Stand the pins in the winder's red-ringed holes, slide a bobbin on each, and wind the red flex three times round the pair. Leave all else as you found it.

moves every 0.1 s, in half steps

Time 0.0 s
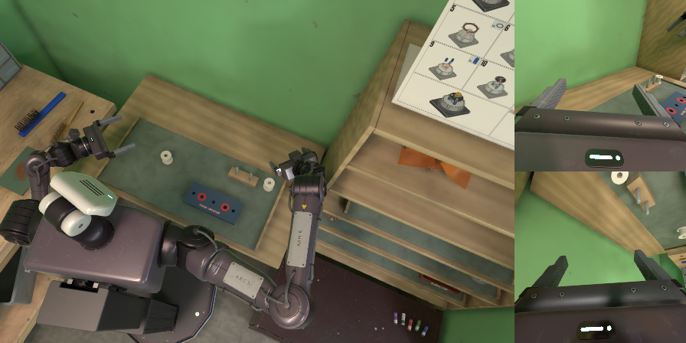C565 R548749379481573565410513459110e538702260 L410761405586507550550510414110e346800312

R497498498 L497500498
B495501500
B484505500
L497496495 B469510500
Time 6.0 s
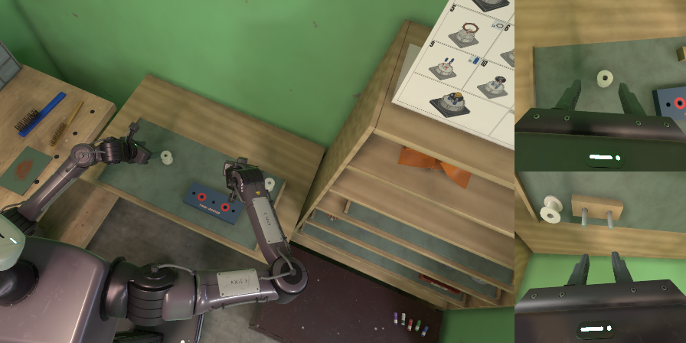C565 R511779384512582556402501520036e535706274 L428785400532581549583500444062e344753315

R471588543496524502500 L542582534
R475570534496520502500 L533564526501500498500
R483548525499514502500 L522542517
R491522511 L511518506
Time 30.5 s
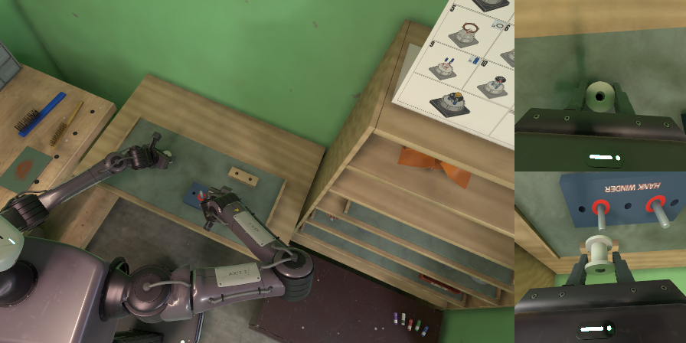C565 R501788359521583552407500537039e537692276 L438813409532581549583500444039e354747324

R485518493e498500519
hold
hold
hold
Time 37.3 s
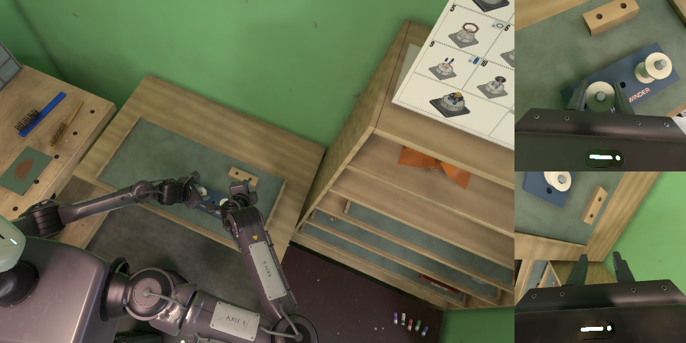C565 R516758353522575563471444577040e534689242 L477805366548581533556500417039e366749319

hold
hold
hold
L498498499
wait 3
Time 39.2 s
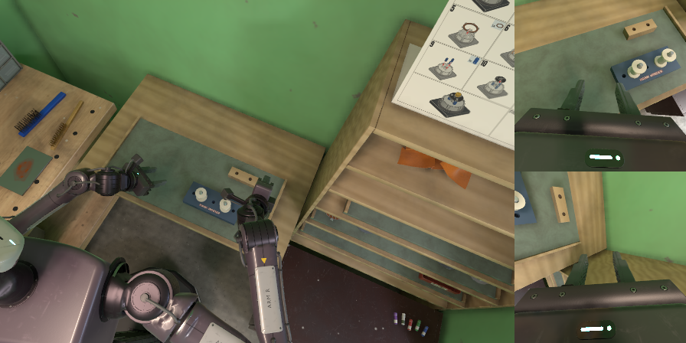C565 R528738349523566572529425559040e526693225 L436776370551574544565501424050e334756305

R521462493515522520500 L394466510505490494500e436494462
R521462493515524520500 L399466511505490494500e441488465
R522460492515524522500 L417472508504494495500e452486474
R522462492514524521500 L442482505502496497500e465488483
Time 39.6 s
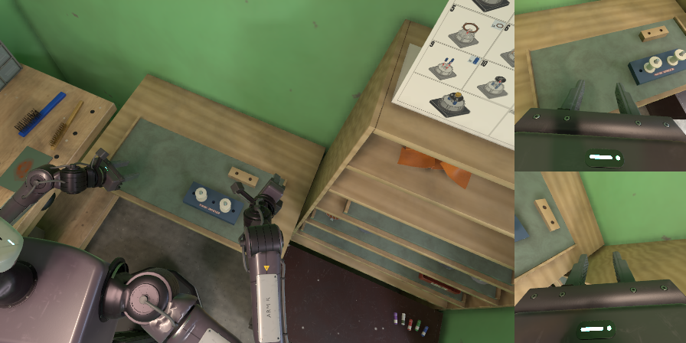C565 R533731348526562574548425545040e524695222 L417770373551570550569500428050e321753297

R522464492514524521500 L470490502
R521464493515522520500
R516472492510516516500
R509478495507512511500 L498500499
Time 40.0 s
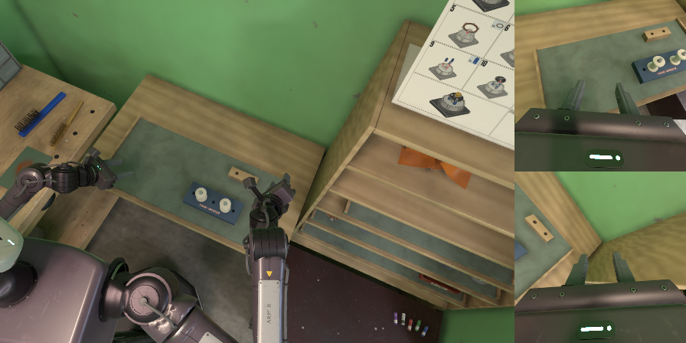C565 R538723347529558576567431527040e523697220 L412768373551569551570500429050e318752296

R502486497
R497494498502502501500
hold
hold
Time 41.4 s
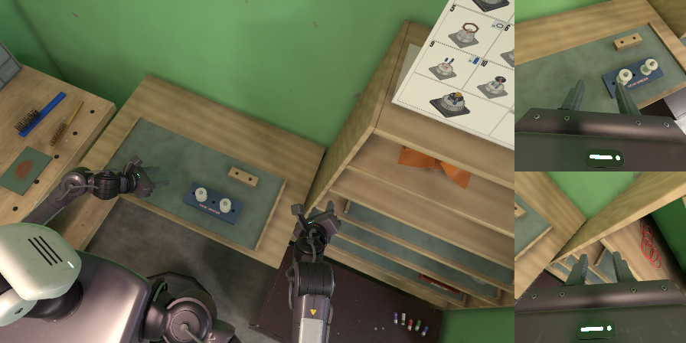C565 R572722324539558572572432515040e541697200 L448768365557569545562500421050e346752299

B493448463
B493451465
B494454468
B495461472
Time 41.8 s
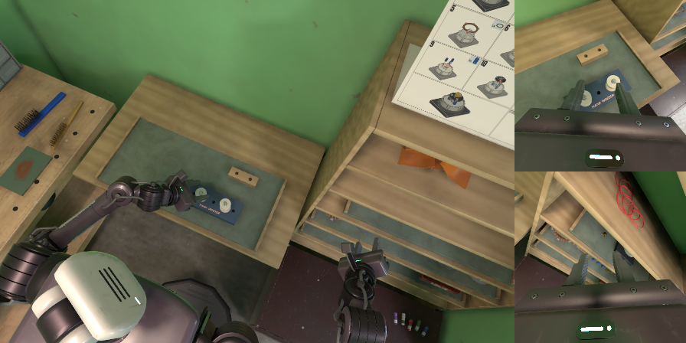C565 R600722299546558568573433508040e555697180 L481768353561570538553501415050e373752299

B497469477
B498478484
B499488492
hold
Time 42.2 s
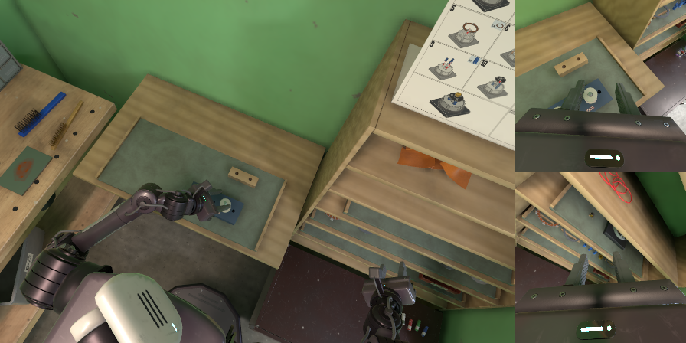C565 R612722286549558565574433504040e562697170 L497768346563570535548501412050e385752298

hold
hold
hold
hold
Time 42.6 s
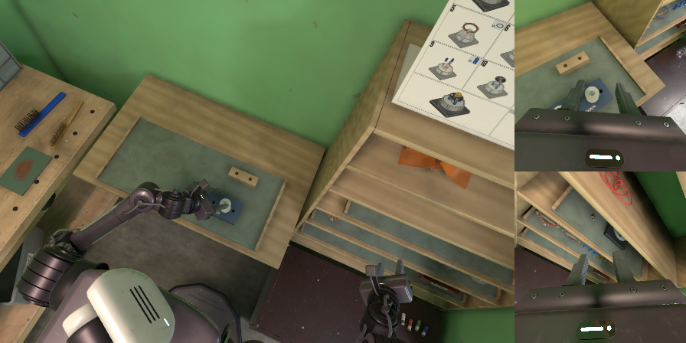C565 R610721287550557565573432504040e561697170 L495768347563569535548500413050e385752298

hold
hold
hold
hold
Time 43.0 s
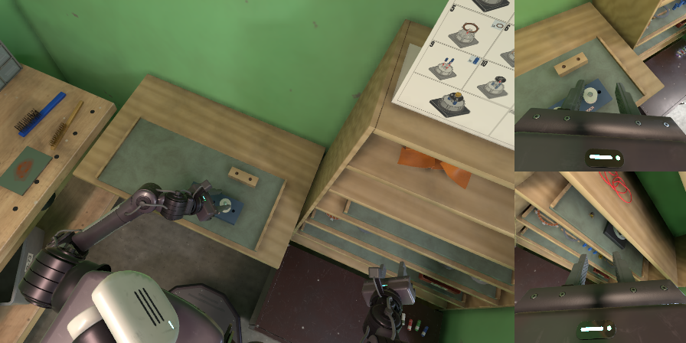C565 R612722287549558565574432504040e561697170 L496768347563569535548500412050e385752298

hold
R497492508506504505490 L475490506501506498500
R499488517511510512500 L450482514501512496500
R496482527515516517500 L424476524501516496500
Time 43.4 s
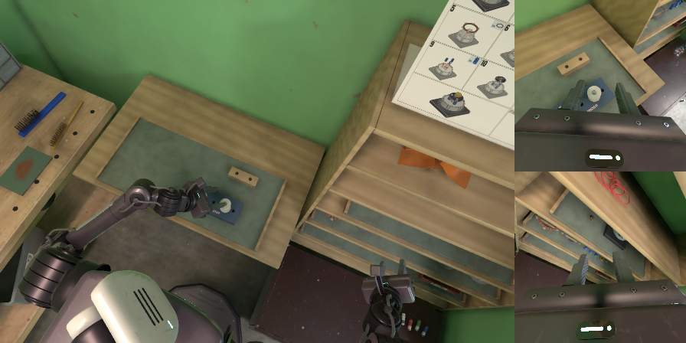C565 R612721289549557566577436498040e563697171 L491766348565568533545500410050e381750299

R494476536518520519500 L408472532501520493500e429458499
R494474539522520520500 L401468534502522491500e429454492
R494474539522520520500 L401468531502522494500e435452492
R495474535521522522500 L402466529502522494500e445452492
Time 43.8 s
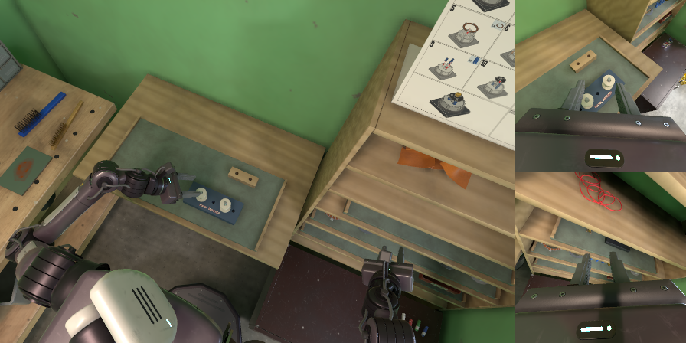C565 R611716297551555567584450478030e571695178 L470760356573565523530500405050e365740297

R497476536521522522500 L405466529501522493500e454456494
R498478537521520522500 L404468531502522491500e452446500
R497476539521520522500 L407470530502522491500e449434506
R496474537521522522500 L424474524502518494500e460438509
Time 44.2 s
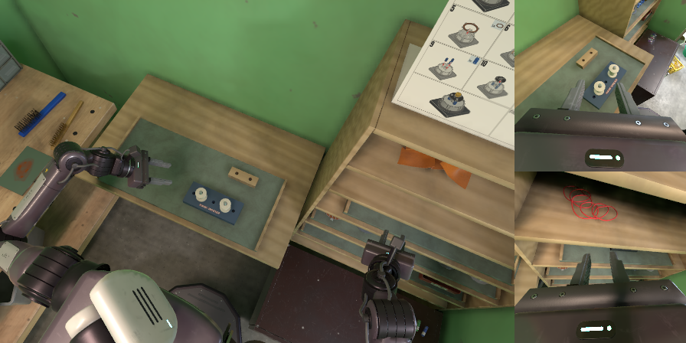C565 R611711306552553567585470457030e578692186 L450753363579560511514500401050e354728296

R496474537522522520500 L446480516501512496500e473450509
R498476534522520520500 L474490507e485470506
R498478532521518522500 L493496499
R500482526518516517500
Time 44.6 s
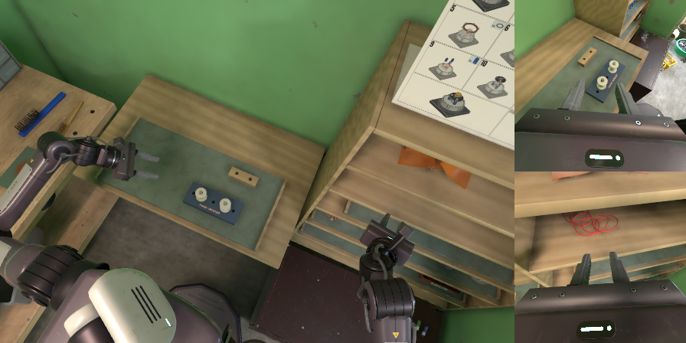C565 R610706314554551567581492441030e583688195 L443750365581558507508500400050e350721297

R498486519511512512500
R498492509507506508500
hold
hold
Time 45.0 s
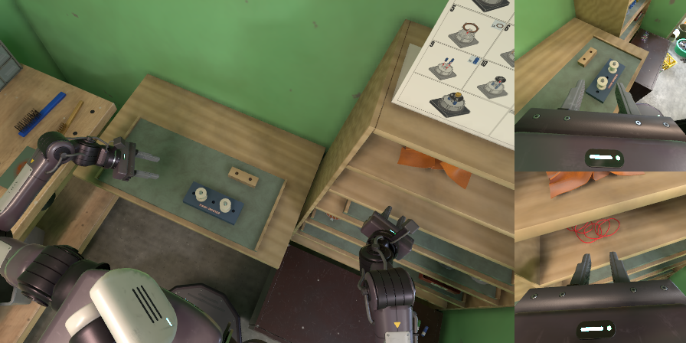C565 R610704317555550567577500437030e585687199 L443750365581559507508500400050e350721297

hold
hold
R500500497 L500502497
R501500496 L501502498
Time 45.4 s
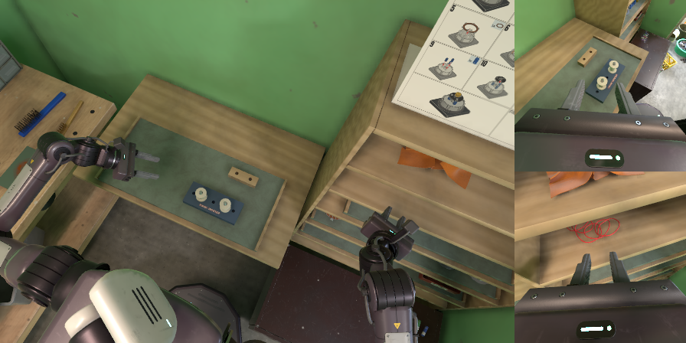C565 R610704317555550567577500437030e584687199 L443751365581559507508500400050e350721297

hold
hold
hold
R499506504501492498494
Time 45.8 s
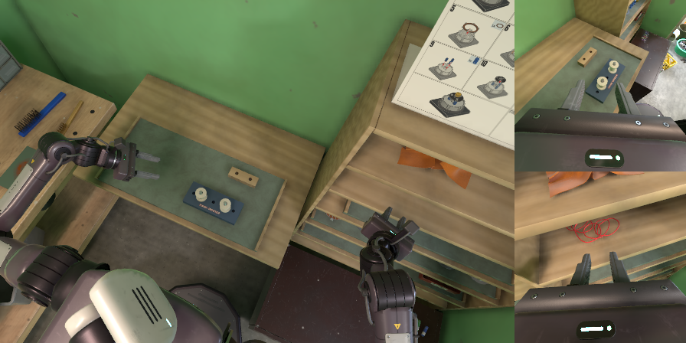C565 R610704317554550568578500437030e584687198 L443751365581559507508500400050e350721297

R503514512504482498500
R506520515505476497500
R508524519508470496500
R507526521508466496500
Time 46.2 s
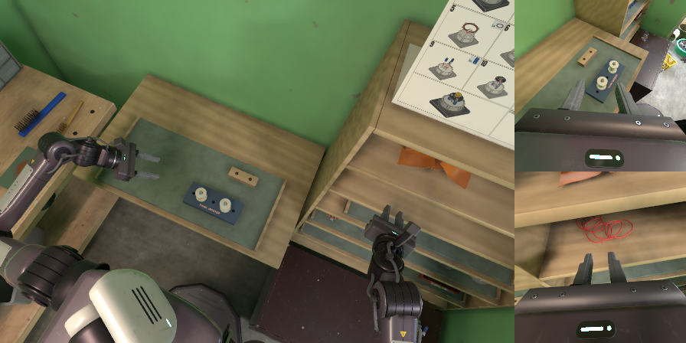C565 R612710321541546579589500454024e581689192 L443751365581559507508500400050e350721297

R507526521508466496500
R509528530508468496500
R510530542507472498500
R512530553504482498500
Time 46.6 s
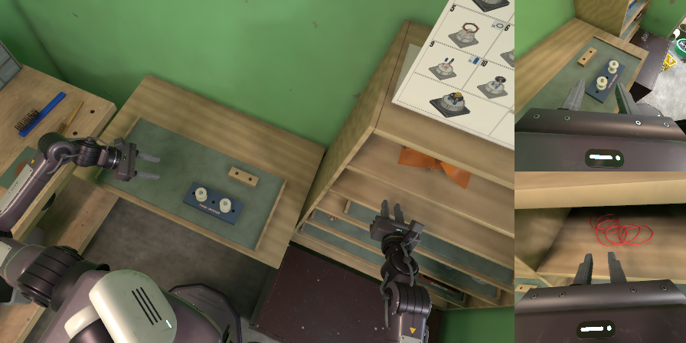C565 R614715328524541588596500473024e582689193 L443751365581559507508500400050e350721297

R514528562501492498500
R513528567
R513526567
R513520561
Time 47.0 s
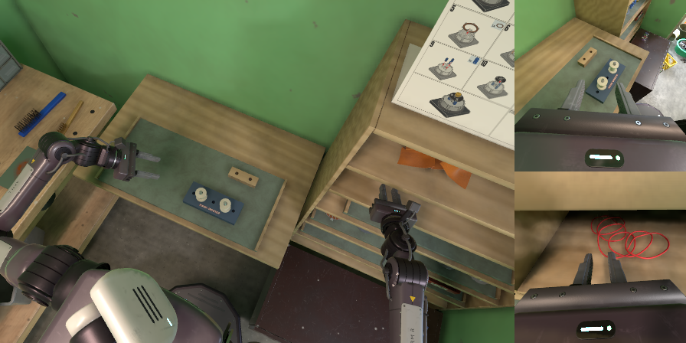C565 R618723345521541589597500477024e587687207 L443751365581559507509500400050e350721297

R512518556
R512514553e511490563 Le499498502
R511510547
R510504542
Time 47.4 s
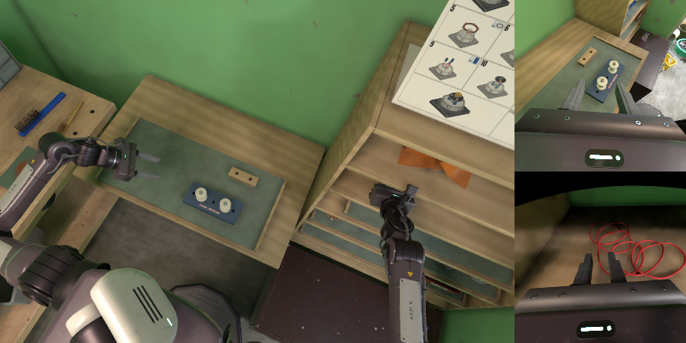C565 R621726356522541589597500477024e590685219 L443751365581559507508500400050e350721297

R507508533
R502502520
hold
hold
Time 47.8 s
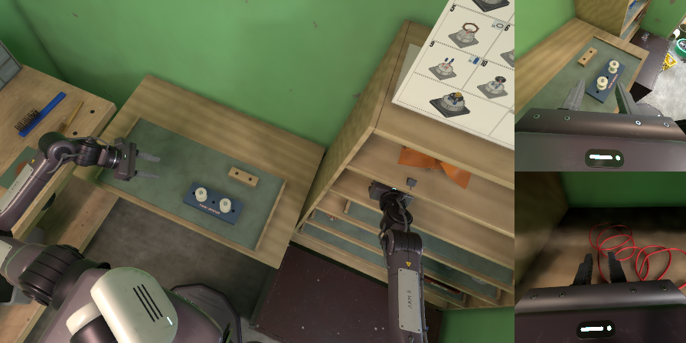C565 R621727360522541589597500477024e591685225 L443751365581559507508500400050e350721297

hold
hold
hold
R498502499
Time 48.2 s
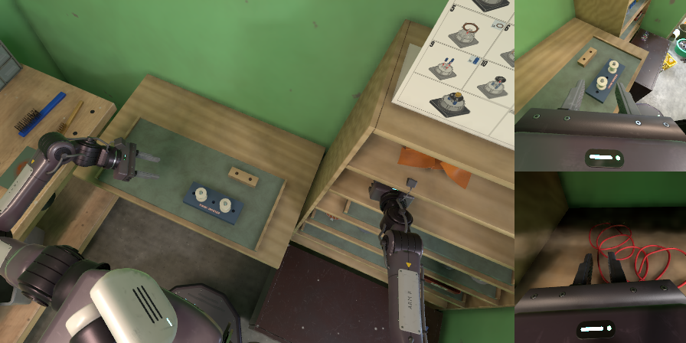C565 R621727360522541589597500476024e591685225 L443751365581559507508500400050e350721297

R498506499
R500508497
R498508496
R498508496
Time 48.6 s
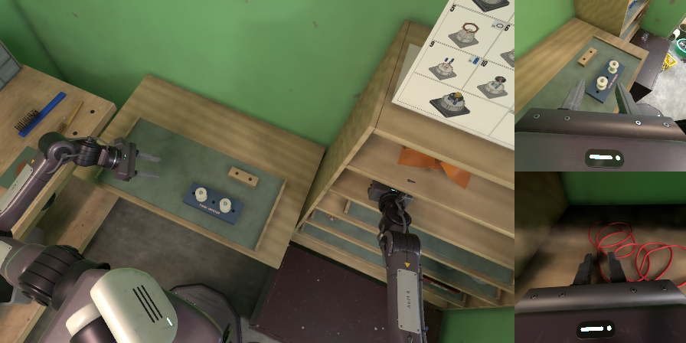C565 R621729360522541589597500477024e591686225 L443751365581559507508500400050e350721297

R500510497
R498510499
R497512498
R498516499500498500500
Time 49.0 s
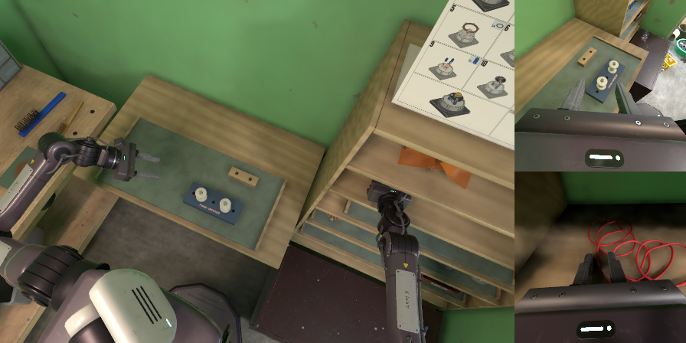C565 R622730360522540589597499476025e591686225 L443751365581559507508500400050e350721297

R498498499
hold
hold
hold
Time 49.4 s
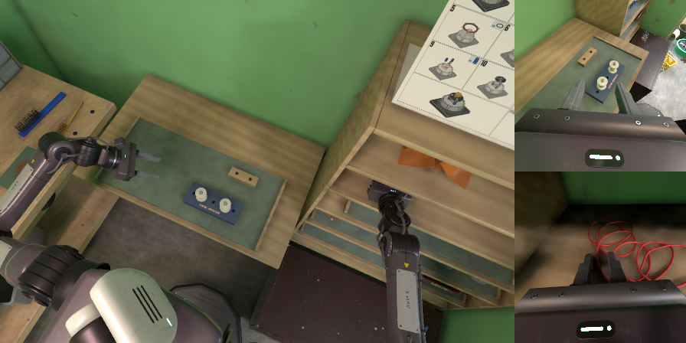C565 R622730360521540589597499477024e591686225 L443751365581559507508500400050e350721297

hold
hold
R498500496500500500476
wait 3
R498500499499500502500
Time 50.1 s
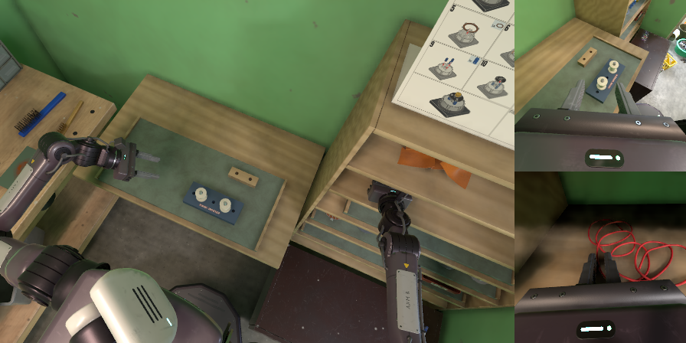C565 R622730360521540589597499477006e591686225 L443751365581559507508500400050e350721297

hold
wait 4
R497500498500500500513
hold
hold
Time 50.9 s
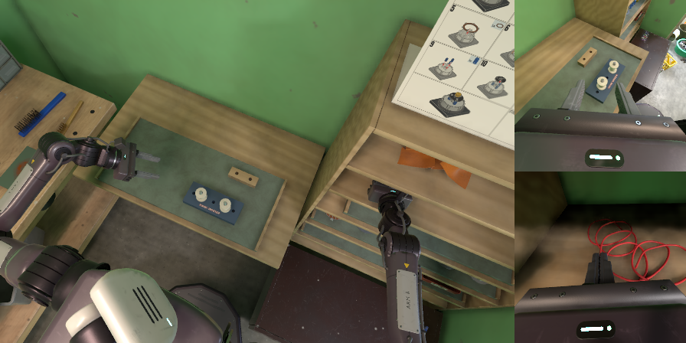C565 R622730360522540589597499477001e591686225 L443751365581559507508500400050e350721297

hold
hold
hold
hold
R501504498
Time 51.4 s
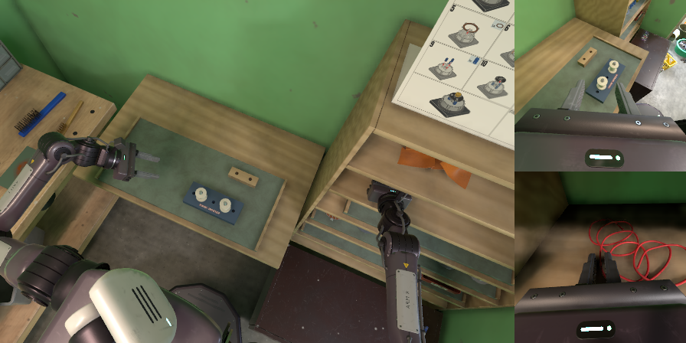C565 R621730360521540589597499477014e591686225 L443751365581559507508500400050e350721297

R501508498500500500486
hold
hold
hold
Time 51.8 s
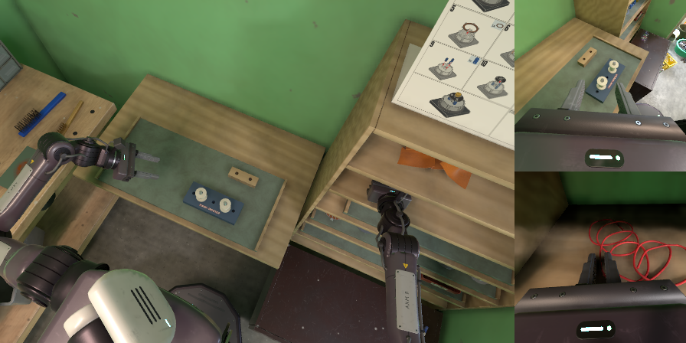C565 R621730360521540589597499477014e591686225 L443751365581558507508500400050e350721297

hold
hold
hold
hold
hold
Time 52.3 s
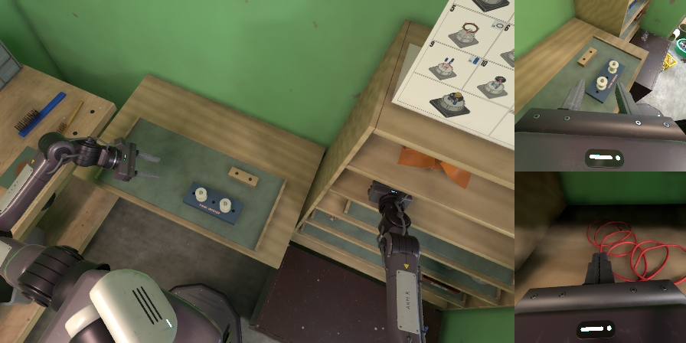C565 R622730360522539589597499476001e591686225 L443751365581559507508500400050e350721297

hold
R490490484
R485474468
R486460450
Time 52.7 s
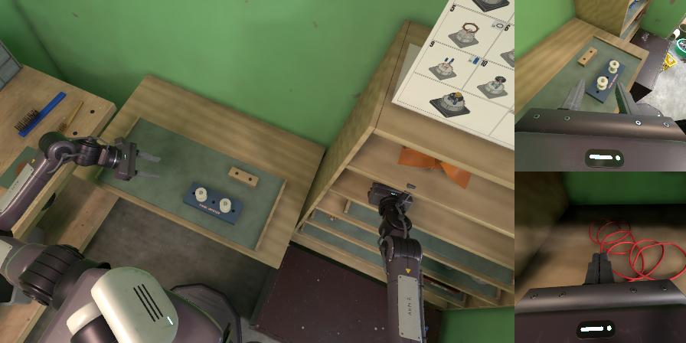C565 R620727356521540589597499477001e590686221 L443751365581559507509500400050e350721297

R483458438
R480464425
R479472417
R479474414
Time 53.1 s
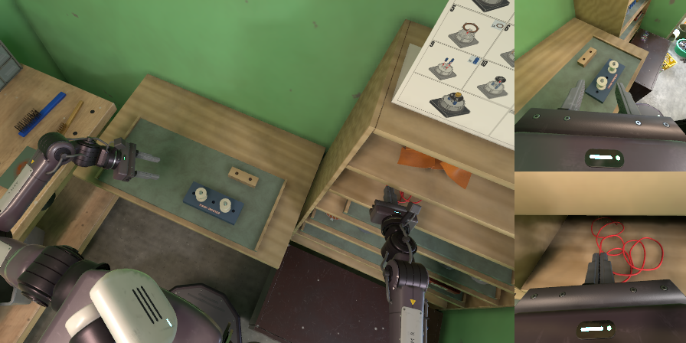C565 R616720339522540589597499477001e587687205 L443751365581559507508500400050e350721297

R479472417
R476460424502500501500
R472444432504500501500e465520439
R470420451508498499500
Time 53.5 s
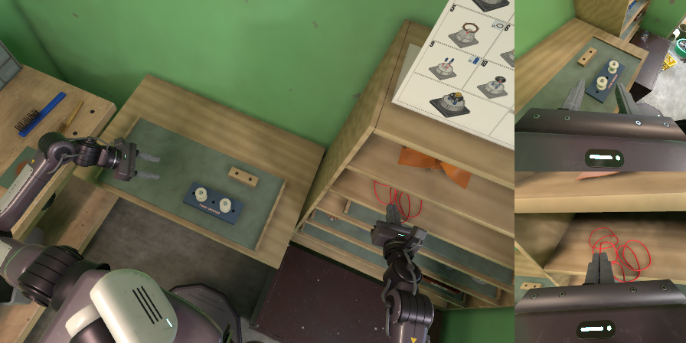C565 R611710323522538590597500477001e579690189 L443751365581559507508500400050e350721297

R470402471510498497500
R468394482511498496500
R469392488512498497500
R467392494513496500500
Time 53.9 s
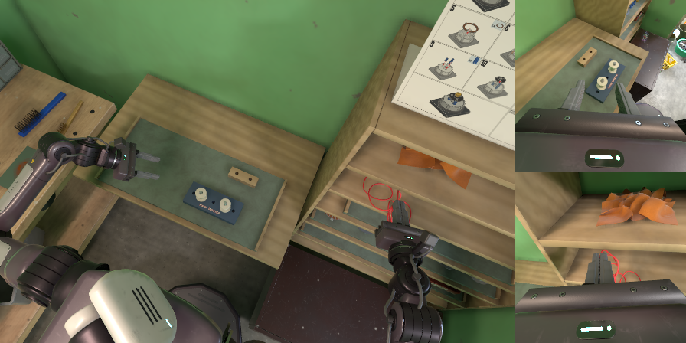C565 R605687320521530593598500478001e577692185 L443751365581559507508500400050e350721297

R464392500511492499500
R463392504511488499500
R463392511511484499500
R461394517510482500500
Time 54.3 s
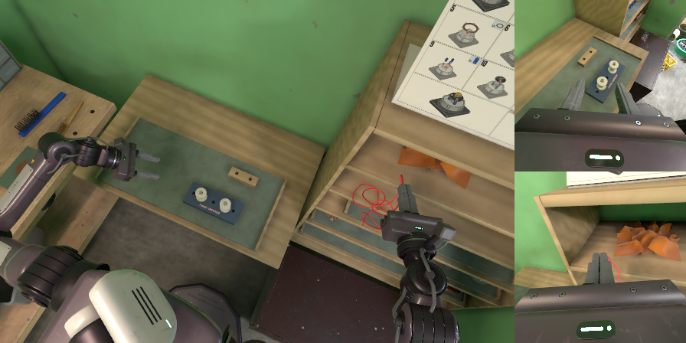C565 R598666321513523596599501486001e580689191 L443751365581559507508500400050e350721297

R460394522510482500500
R460396522508480499500
R455396521508480499500
R447400522510478500500
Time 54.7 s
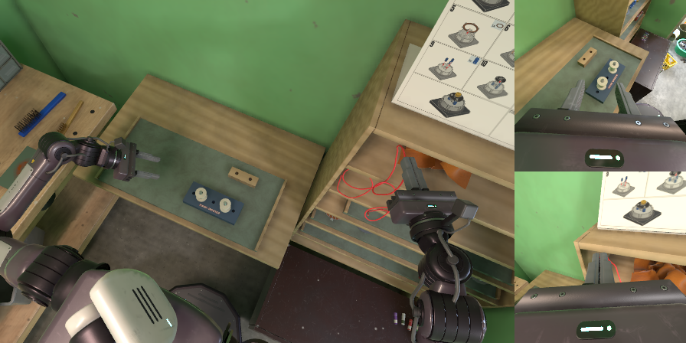C565 R588641327497516599600501503001e586683203 L443751365581559507508500400050e350721297

R438406523510476500500
R427416524510472500500e508460550
R413428525510470500500e504460547
R402444524507468501500e504470547
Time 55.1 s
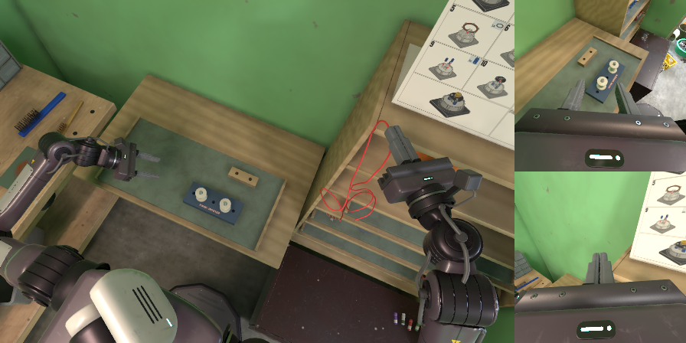C565 R574625332478510597598501522001e588674214 L443751365581559507508500400050e350721297

R393460525506466502500e502474545
R389474524505466504500
R389484521503466502500
R387492520504466501500
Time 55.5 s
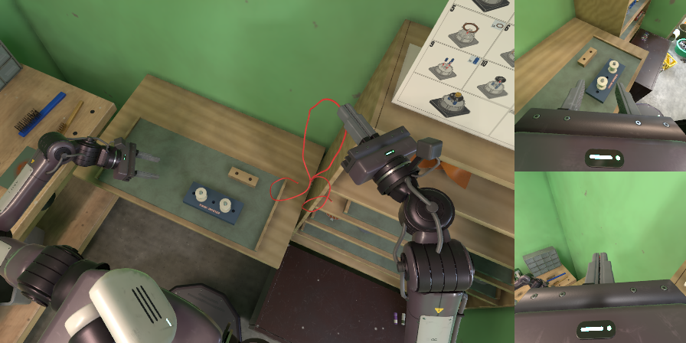C565 R550619338454507589589502546001e588670223 L443751365581559507508500400050e350721297

R388496518504466501500
R387496517503466502500e496488553
R388496518503466502500e492484558
R387496517503466502500e489486565
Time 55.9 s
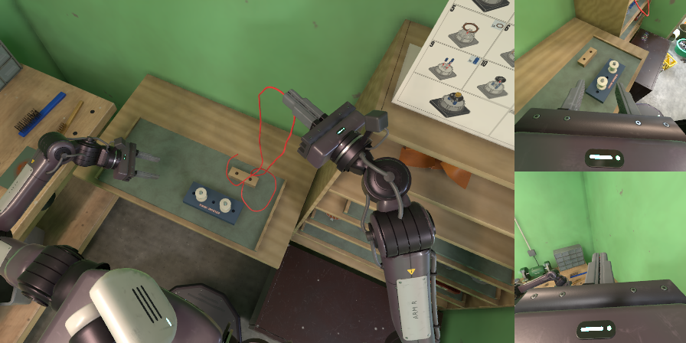C565 R522618343431504572572501569001e588667235 L443751365581559507508500400050e350721297

R389496517503466502500e485488573
R389496517505466504500e482492577
R395494516505468504500
R416496512504474501500
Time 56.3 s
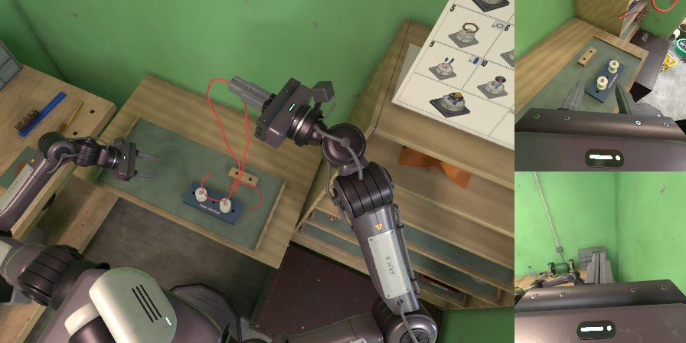C565 R498618348415501553553501585001e584664251 L443751365581559507509500400050e350721297

R439498505503482500500
R468498498502490501500
hold
hold
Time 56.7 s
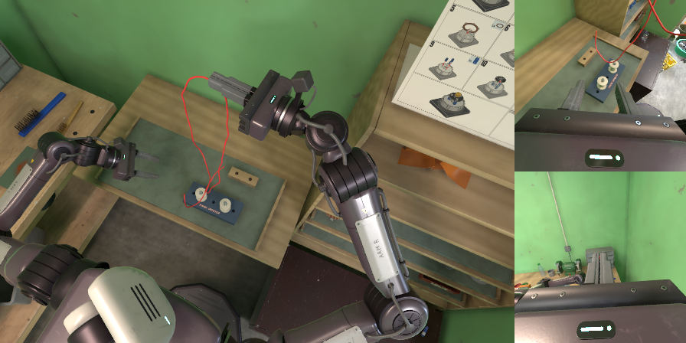C565 R492617349412500547547500588001e581664258 L443751365581558507508500400050e350721297

hold
hold
hold
hold
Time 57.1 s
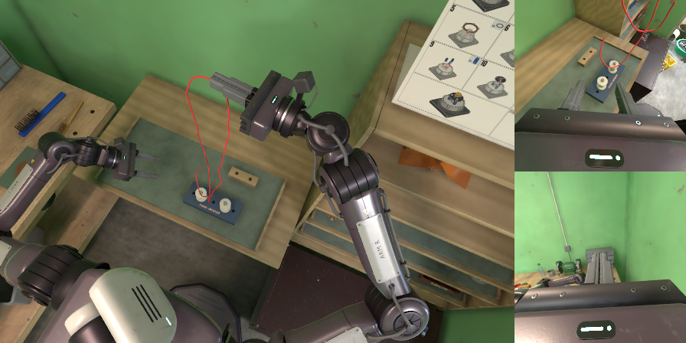C565 R492618349412500547547500588001e581664258 L443751365581559507508500400050e350721297

R501498496
hold
hold
hold
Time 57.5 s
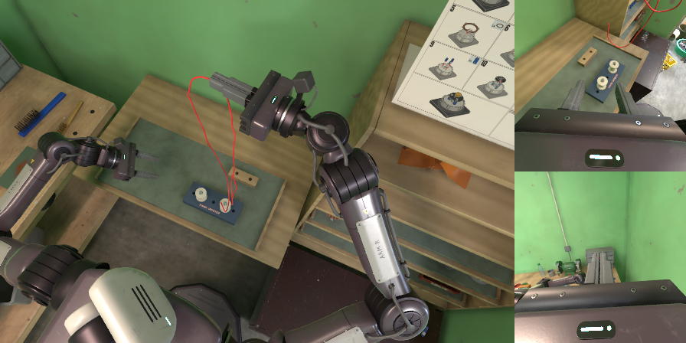C565 R492617349412500547547500588001e581664258 L443751365581559507508500400050e350721297

hold
hold
hold
hold
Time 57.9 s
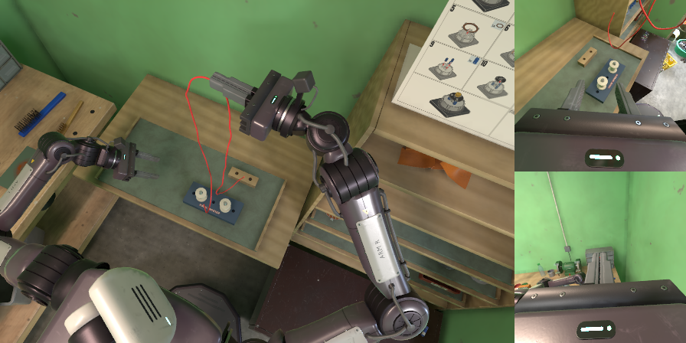C565 R492617349412500547547500588001e581664258 L443751365581559507508500400050e350721297

hold
hold
hold
hold
